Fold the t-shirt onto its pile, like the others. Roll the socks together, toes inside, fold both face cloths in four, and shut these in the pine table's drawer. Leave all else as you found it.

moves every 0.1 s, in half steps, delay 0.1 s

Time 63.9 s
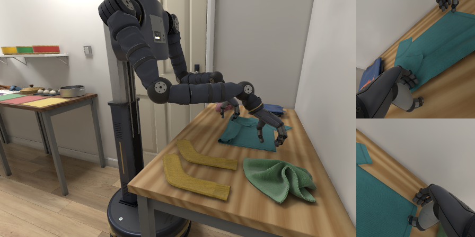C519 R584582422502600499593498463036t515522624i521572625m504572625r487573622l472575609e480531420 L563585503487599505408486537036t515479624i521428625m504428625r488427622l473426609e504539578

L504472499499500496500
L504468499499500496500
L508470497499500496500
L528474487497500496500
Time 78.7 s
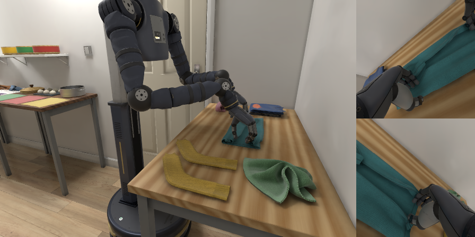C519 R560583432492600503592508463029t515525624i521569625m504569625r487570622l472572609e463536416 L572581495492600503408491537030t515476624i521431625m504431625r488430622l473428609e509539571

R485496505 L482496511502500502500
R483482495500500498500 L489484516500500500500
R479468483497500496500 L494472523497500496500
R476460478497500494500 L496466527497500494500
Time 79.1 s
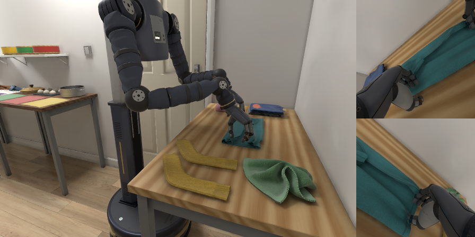C519 R556581432492600504592509463029t515525624i521569625m504569625r487570622l472572609e460536415 L568579498491600503408490537030t515476624i521431625m504431625r488430622l473428609e507539573

R474460478497500494500 L499464529497500492500
R476462476497500494500 L497464529497500494500
R476462476497500494500 L497466529499500494500
R476460478499500494500 L499466529499500494500
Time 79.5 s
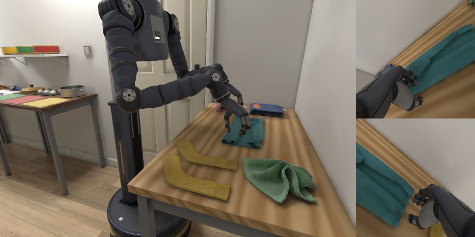C519 R551572427496600502593504463029t515525624i521569625m504569625r487570622l472572609e454535410 L568571504496600501407496537030t515476625i521431625m504431625r488430622l473428609e506537581

R478462479499500494500 L498468527497500494500
R486478488 L499480516
R495494497
hold
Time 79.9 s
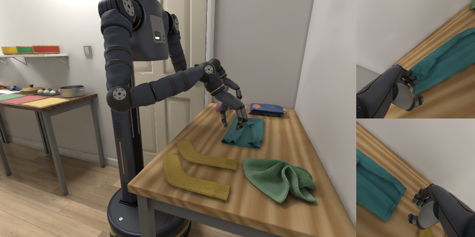C519 R547565423500600501593500463029t515525624i521569625m504569625r487570622l472572609e449534406 L567565509500600499407500537030t515476625i521431625m504431625r488430622l473428609e504535586

L502500500
hold
hold
L519504479503500506500
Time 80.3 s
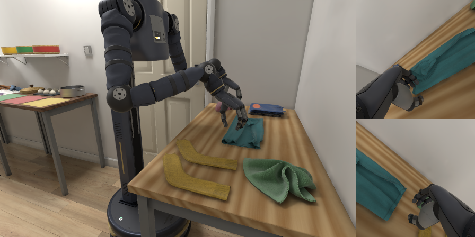C519 R547565423500600501593500463029t515525624i521569625m504569625r487570622l472572609e449533406 L568565509500600499407500537030t515476624i521431625m504431625r488430622l473428609e505535586

L537510457506500511500
L546512446506500513500
L546512446506500513500
L542510450506500513500
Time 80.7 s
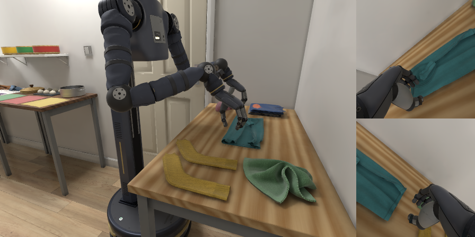C519 R547565423500600500593500462029t515525624i521569625m504569625r487570622l472572609e449534406 L574567502493600503407492537030t515476625i521431625m504431625r488430622l473428609e513536576

L541510453506500513500
L535516454504500511500
L529522455504500510500
L525526455503500508500
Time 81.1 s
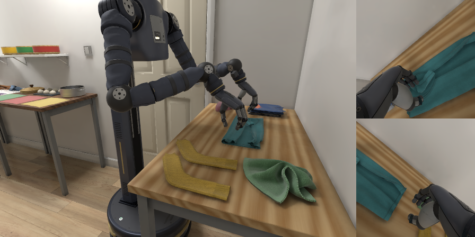C519 R547565423500600500593500463029t515525624i521569625m504569625r487570622l472572609e449534406 L582570491483598507409481536030t515476625i521431625m504431625r488430622l473428609e523535561

L522524460503500506500
R498500500 L512522476
L503520491
L498518500
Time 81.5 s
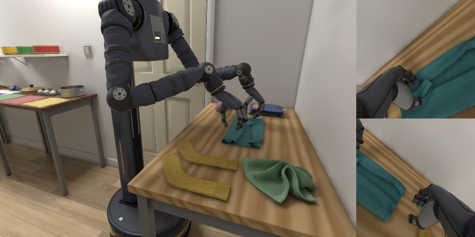C519 R547565423500600501593500463029t515525624i521569625m504569625r487570622l472572609e449534406 L587575483478597510410476536030t515476625i521431625m504431625r488430622l473428609e527533551

L498518502
L498518500
L498516498
L492510503
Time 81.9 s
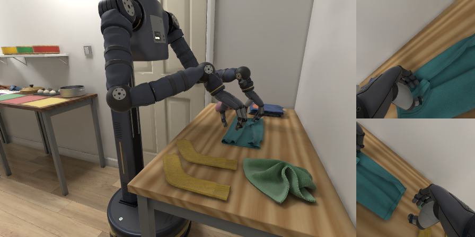C519 R547565423500600500593500463029t515525624i521569625m504569625r487570622l472572609e449534406 L586579483478597510410476536030t515476625i521431625m504431625r488430622l473428609e526534551

L487504506
L488500510
L488500510
L487500508
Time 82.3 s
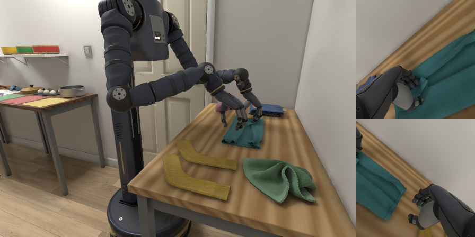C519 R547565423500600501593500463029t515525624i521569625m504569625r487570622l472572609e449534406 L584581484478597509410476536030t515476625i521431625m504431625r488430622l473428609e524535552

L485500507500500502500
L485502509
L487500508
L487500508
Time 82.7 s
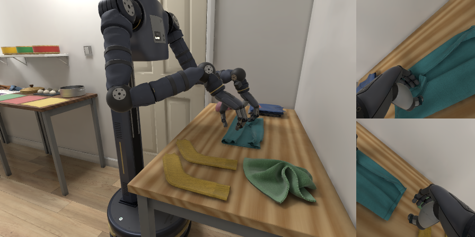C519 R547565423500600501593500463029t515525624i521569625m504569625r487570622l472572609e449534406 L581581486478597510410476536030t515476625i521431625m504431625r488430622l473428609e522536555

L487502508e495502517
L487502508
L488500510
L488500510
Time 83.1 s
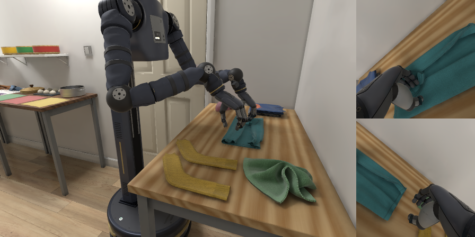C519 R547565423500600501593500463029t515525624i521569625m504569625r487570622l472572609e449534406 L578581488478597510410476536030t515476625i521431625m504431625r488430622l473428609e521536558

L487502508
L487502508
L487502508
L488502510
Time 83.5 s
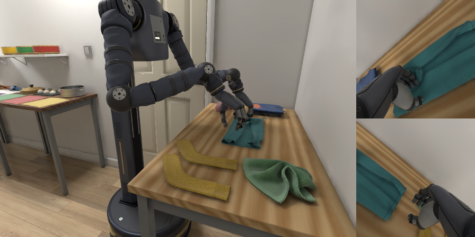C519 R547565423500600501593500463029t515525624i521569625m504569625r487570622l472572609e449534406 L576581490478597510410476536030t515476625i521431625m504431625r488430622l473428609e519537560

L486502511
L487502508
L487498508
L490484512497506494500
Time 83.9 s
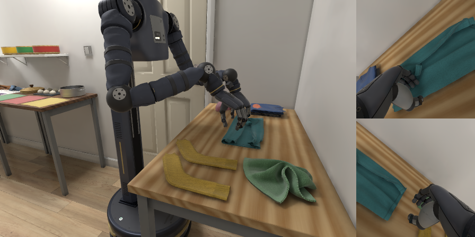C519 R547565423500600501593500463029t515525624i521569625m504569625r487570622l472572609e449534406 L573582492478597510410476536030t515476625i521431625m504431625r488430622l473428609e517538563

L492472515494512491500
L494464515494516489500
L494464515494516491500
L494464515494514491500
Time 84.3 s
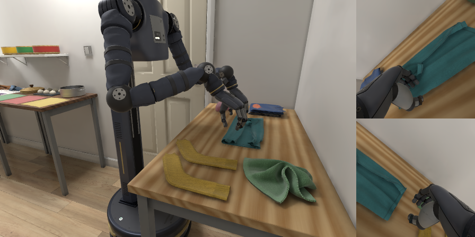C519 R547565423500600501593500463029t515525624i521569625m504569625r487570622l472572609e449534406 L571577494484598508412482544030t515476625i521431625m504431625r488430622l473428609e515537569

L494466513494514491500
L495480509497510494500
L498494502
L500498498500500500500
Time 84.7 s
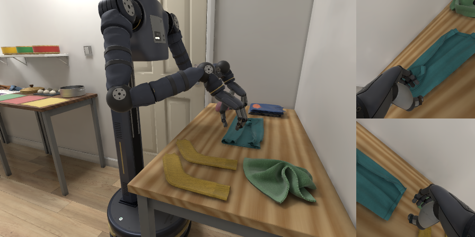C519 R547565423500600501593500463029t515525624i521569625m504569625r487570622l472572609e449534406 L570570497491599506415490552030t515476625i521431625m504431625r488430622l473428609e514536576

hold
R500498500500498500500 L500498498500502500500
R498494502500486500500 L502490486500510498500
R499488506500472498500 L503482471497520496500
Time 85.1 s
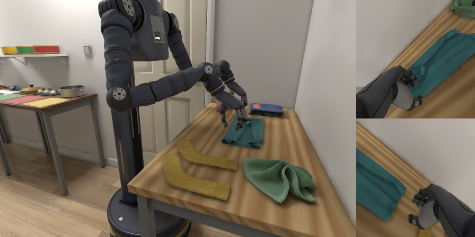C519 R547565423500600500593500463029t515525624i521569625m504569625r487570622l472572609e449533406 L570570497491599506416490553030t515476625i521431625m504431625r488430622l473428609e515536576

R497486505500466498500 L503478461495526497500
R497488505500466500500e498474462 L503478459496528499500
R497488505500466500500 L503478461498526498500
R499486506500466500500 L504478463497526496500
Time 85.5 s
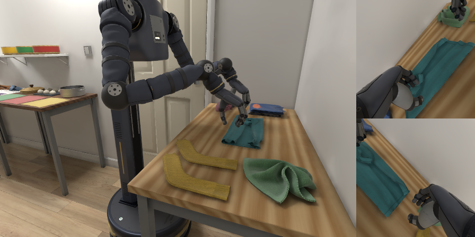C519 R546563424500600500599500486029t515525624i521569625m504569625r487570622l472572609e448529399 L571565489494600505427493567030t515476625i521431625m504431625r488430622l473428609e520534573

R497486509500466500500 L504476463495526497500
R497486507500466500500 L504476465495526497500
R497486505500466500500 L504478463495526497500
R499486504500466500500 L504478463495526497500
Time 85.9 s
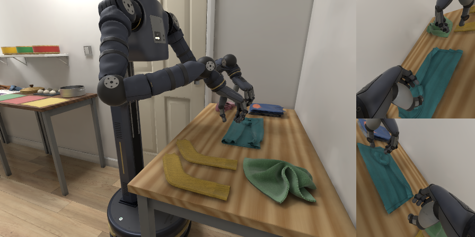C519 R546560426500600500599500512029t515525624i521569625m504569625r487570622l472572609e448524392 L572560481498600503441496581030t515476625i521431625m504431625r488430622l473428609e526532569

R497486507500466500500 L504478463496526499500
R497486505500466500500 L503478459496528499500
R497488509502466500500 L501484449498530498500
R500490510502466500500 L498488440498532498500
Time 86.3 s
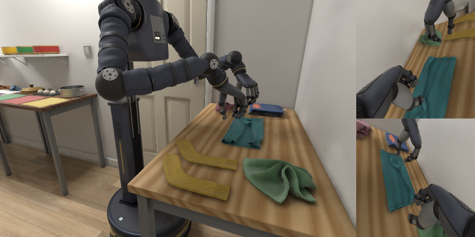C519 R545556427501600499593500537029t515525624i521569625m504569625r487570622l472572609e450519387 L573556472500600500459500591030t515476625i521431625m504431625r488430622l473428609e532529563

R502490512502466500500 L497492434498534500500
R502490514500466500500 L499492433498534500500
R502490514500466500500 L497490434498532500500
R502490514502466500500 L497490436498532500500
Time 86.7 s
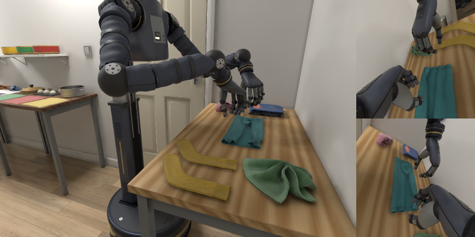C519 R545554429501600500580499560029t515525624i521569625m504569625r487570622l472572609e453516385 L573554458500600499484500599030t515476625i521431625m504431625r488430622l473428609e538525552

R500488514502466500500 L497492434498534500500
R500490514502466500500 L497492434498534498500
R502490512500466500500 L497492434498534498500
R502490512500468500500 L497490434498534500500
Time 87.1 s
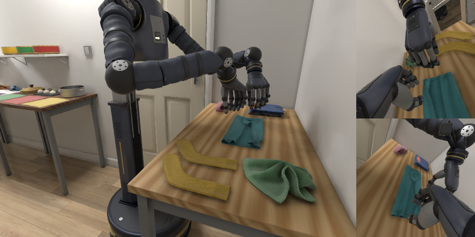C519 R546552433501600501561498579029t515525624i521569625m504569625r487570622l472572609e459514385 L572552443500600499510502600030t515476625i521431625m504431625r488430622l473428609e543518537

R502490514502468500500 L497490434500534500500
R502490512502468500500 L497492438500530500500e512438427
R501494508500480500500 L498496462498518500500e509456458
L502498489498506498500
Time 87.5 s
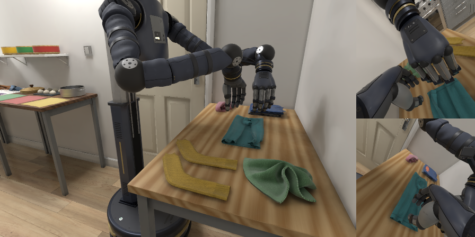C519 R546550435501600502540497592029t515525624i521569625m504569625r487570622l472572609e465513386 L571550428499600498534502594030t515476625i521431625m504431625r488430622l473428609e545507520

R498498502
R498498502
hold
L500500500
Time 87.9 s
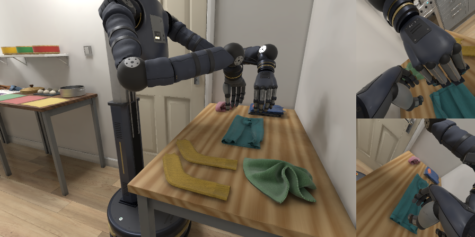C519 R546549436501600502537498593029t515525624i521569625m504569625r487570622l472572609e466513386 L571550427499600497537503593030t515476625i521431625m504431625r488430622l473428609e546505518

R500504498 L500504500
R500514500e498516500 L500514500e500514498
R500528500e500532498 L498528500e500530498
R500542500e498540498 L500540500e500540500
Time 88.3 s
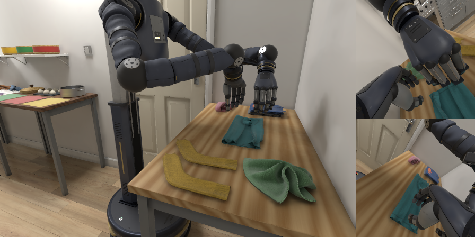C519 R546551436501600502537498593029t515525624i521569625m504569625r487570622l472572609e466514387 L571551427499600497537503593030t515476625i521431625m504431625r488430622l473428609e545506518

R500550500e498544500 L500550500e498542498
R500550500e496544503 L500550500e498542498
R500538500e500540500 L500540500e500538500
R500536500e500538498 L500538500e500538500
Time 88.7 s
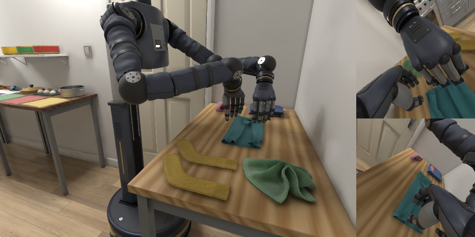C519 R546561435501600502537498593029t515525624i521569625m504569625r487570622l472572609e465523387 L571561427499600498537502593030t515476625i521431625m504431625r488430622l473428609e545515518

R500538502e500540500 L500538502e500540500
R500538502e500540500 L500536502e500540500
R500536500e500538500 L500536500e502538500
R500538500e500538498 L500538500e502538500
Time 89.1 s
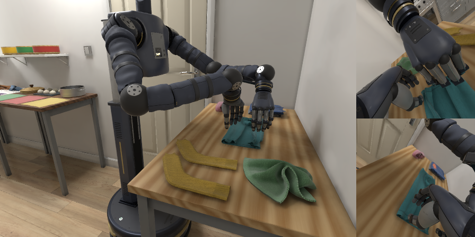C519 R546570436501600502537498593029t515525624i521569625m504569625r487570622l472572609e466532387 L572570427499600498537503593030t515476625i521431625m504431625r488430622l473428609e545524518

R500538500e500540498 L500536500e502540500
R500530500e502538498 L500530500e502540502
R500516500e502526498 L500518500e502526502
hold
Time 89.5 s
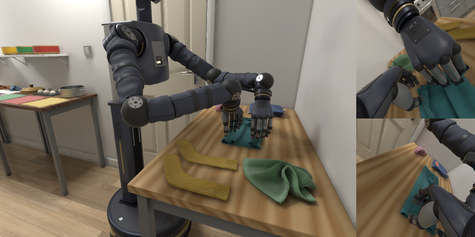C519 R546578436501600502537498593029t515525624i521569625m504569625r487570622l472572609e466540387 L571578427499600497537503593030t515476625i521431625m504431625r488430622l473428609e545533518

hold
hold
hold
hold
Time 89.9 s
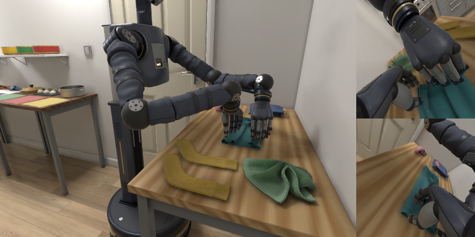C519 R546578436501600502537498593029t515525624i521569625m504569625r487570622l472572609e466541386 L571578427499600497537503593030t515476625i521431625m504431625r488430622l473428609e546534518

R500508502 L498506500
R501514504 L498512500e502498502
R501518504498500500500 L498516500e507494503
R501518504 L500516502
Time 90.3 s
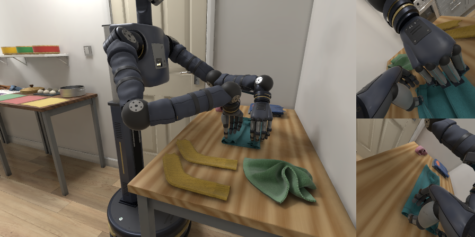C519 R546580436501600502537498593029t515525624i521569625m504569625r487570622l472572609e466542387 L571580427499600498537503593030t515476625i521431625m504431625r488430622l473428609e546534518

R501518504 L500516500
R501516504498498500500 L500516500e502498500
R501516504 L498516500e504496501
R500516502498500500500 L500514500e504494499
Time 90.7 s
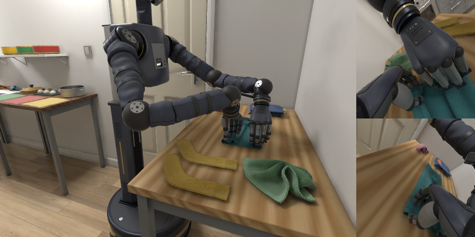C519 R546584437501600501537499593029t515525624i521569625m504569625r487570622l472572609e466543388 L571583427499600498537503593030t515476624i521431625m504431625r488430622l473428609e546534519

R500510502 L500510500500500502500e502496498
hold
R500500500
hold
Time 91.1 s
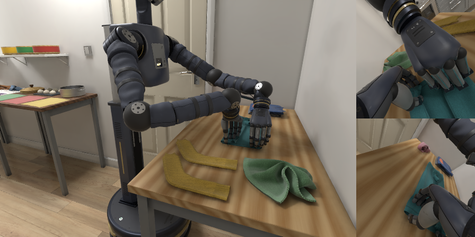C519 R546586437500600500537500593029t515525624i521569625m504569625r487570622l472572609e466544389 L571586427499600498537503593030t515476624i521431625m504431625r488430622l473428609e547533518

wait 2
R500502500 L500502500
R500504500 L500506500
R500506500 L498508500
L498508500
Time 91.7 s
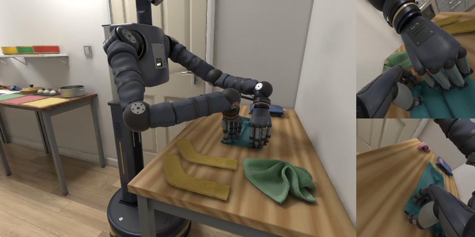C519 R546586437500600500537500593029t515525624i521569625m504569625r487570622l472572609e466544389 L571586427499600498537503593030t515476624i521431625m504431625r488430622l473428609e546533518

R500504500 L500508500
R500506500i500501500 L502510500
R500506498 L500510500
R500506498t500499500
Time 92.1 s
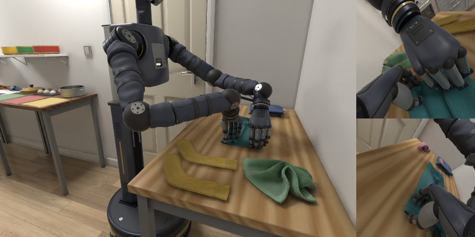C519 R546586437501600500537500593029t515525624i521569625m504569625r487570622l472572609e466544389 L571587427499600498537503593030t515476624i521431625m504431625r488430622l473428609e546533518

Lt500499500
R500508498
Ri500501501
Rm500501501 Lt501499500
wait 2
Ri500499500r500497500l500498500 Li500499500r500503500l500503500
R500508500t500506499i500496499m500499500r500493500l500494500 L502510502t501492499i500503500m500502500r500506500l500506500
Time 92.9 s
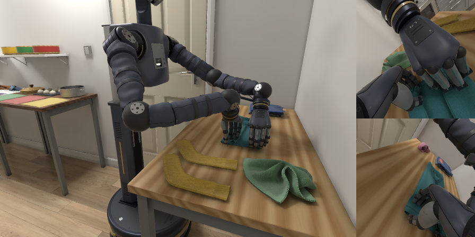C519 R546586437501600500537499593030t515524624i521569626m504569625r487570622l472572609e466544389 L571587427499600498537502593030t515476624i521431625m504431625r488430622l473428609e546533518

R502508502t501514497i500492498m500497499 Lt501484496i500507498m500504499
R502508502t502523493i499487496m500494498 L503510504t503474492i500513497m500507498
R502508502t503528489i499484495m500492497r500498500l500497500 Lt503471488i499515495m500509497r500502500l500502500
R500506502t503522491i499486496m500493499r500498500l500497500 L501506504t503478491i499512497m500508498r500502500l500502500
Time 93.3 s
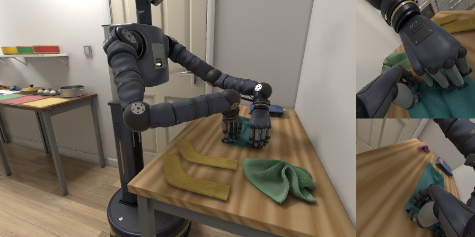C519 R547587438501600500537499593013t516536622i521562624m504566624r487563622l472566609e466544389 L571587427499600498537502593012t516463621i521438624m504435624r488436622l473434609e546533518

Rt502516493m500495499r500498500 L503506504i499510497r500503500l500503500
R501506504t502515493i500487496m500494499r500497500l500497500 L503508506i500511497m500506499r500503500l500503500
R503506504t502517492i500486495m500493498r500496500l500496500 L505508507t502484492i500513496m501508498r500504500l500504500
R503506504 L505510507t502483492
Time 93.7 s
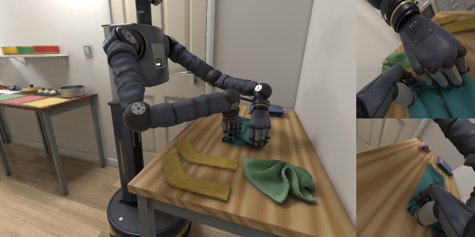C519 R547587438501600500537500593002t516544619i520559624m504561623r488561622l472563609e467544389 L571587428499600497537503593002t517455619i520440624m504438624r488439622l473437609e546534519

R503508504i500485495r500497500 Li500514495m501508498r500503500l500503500
R503508506t502519491i499484494m501494498l501498500 L503512508t502481491m500508498r500502500l500502500
Rr500498500 L506512509i499515495r500502500l500502500
R501506504t502520491i499484494m501493498l500498500 Lm500509497
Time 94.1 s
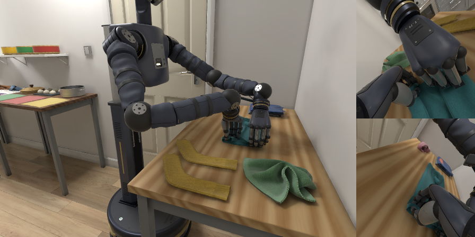C519 R547587439501600500537500593001t517543620i521559624m504559623r487557622l472559609e467545390 L571587428499600497537504593001t517455620i521440624m504439624r488442622l473440609e546534519

R503506504i500483494 L506512509r500502500l500501500
R503508506r500499500 Lt502480490i500516494m501510497l500501500
Rt502521490i499482493m500493498r500498500l500499500 L505512507i500516494
Ri499482493l500498500 Ll500501500
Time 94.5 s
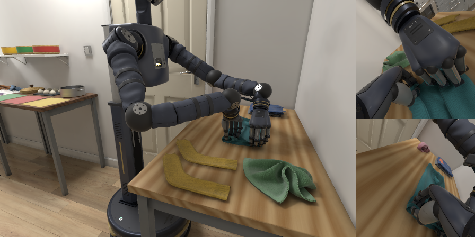C519 R547586439501600500537500593000t517543621i521559625m504558624r487556622l472557609e468545390 L571587429499600497537504593001t517456620i520440625m504439624r488444622l473442609e547534520

R500508502t502522489m500493497 L503510506t502479490i499516494r500501500
Ri500481493m500492497r500499500 Ll500501500
Rr500499500 Li499517493m500510496
Rt502523489 Lr500501500l500501500
Ri499481492r500498500l500499500 Lt501478489
R500508500t502524488m501492497 L503512504
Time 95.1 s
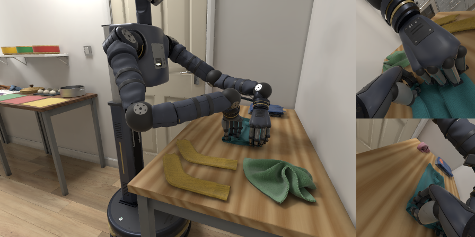C519 R548586440501600500537500593000t517543621i522558626m504557624r487554622l472555609e468545390 L572587429499600497537503593001t518455621i522441625m504439625r488445622l473443609e547534521

Ri498480492l501498500 Lm500511496
Lr500501500
Rt501524488
Rt501525488r500499500
Rm500491496 Ll500501500
hold
Rt501525487i496479491r500499500l500499500
hold
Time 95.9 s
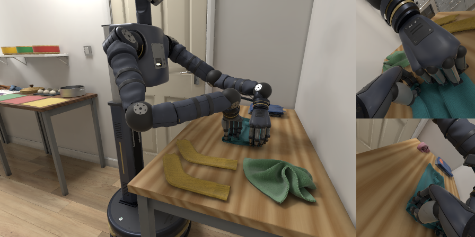C519 R548586440501600500537500593000t518543622i523558626m504557625r487552622l473553609e468545390 L572587429499600497537503593000t518455621i523440625m504440625r488446622l473444609e547534520

hold
hold
Rt504525487
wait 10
R502504500 L503508504
R502488502498500502500 L503490506
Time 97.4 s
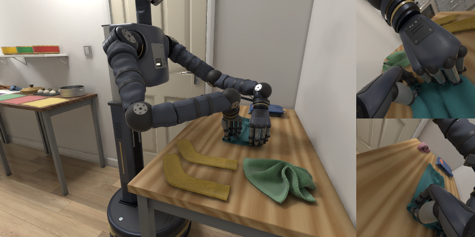C519 R547586440501600500537500593000t515544622i516559626m503556625r487551622l473552609e468545390 L572587429499600497537503593000t518455621i523440625m504440625r488446622l473444609e547534520

R505468503497500505500 L505470507500502500500
R505456507497500505500 L506454509496502501500i497518493r500501499
R504452511496500503500 L504452511496500501500
R505454517496500501500 L505454515496500503500
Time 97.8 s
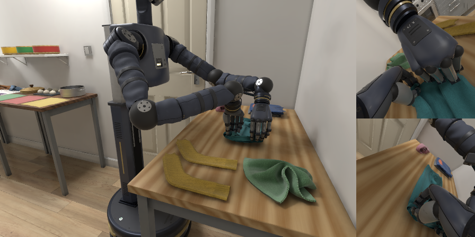C519 R548579441498600498537503593000t515544622i516559626m503555625r487551622l473552609e471543389 L573580431498600496538505593000t517455621i521440625m504440625r488446622l473444609e549533523

R507456519496500501500 L509454517496500503500i500519493m501511496
R512458522496500503500 L512456520t503477488
R512458524494500503500 L513458526498500502500r500501500l499501500
R513460530 L513460528496500503500i498519492m501511495
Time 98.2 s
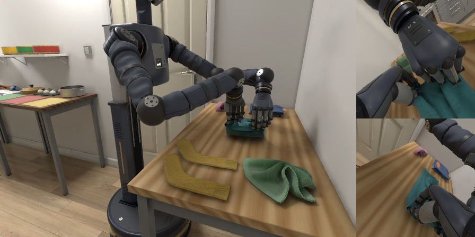C519 R550569445497600495537506593000t515544622i516559626m503555625r487551622l473552609e476540390 L575570435497600494537507592000t518456621i522441626m504441626r488446621l473444609e551532528

R516462532496500501500 L515462530496500501500t502475487r500502500
R516464534496500501500 L516464534496500501500l500501500
R517466538496502503500 L519466537496500503500
R519470541496500503500 L519470539496500503500
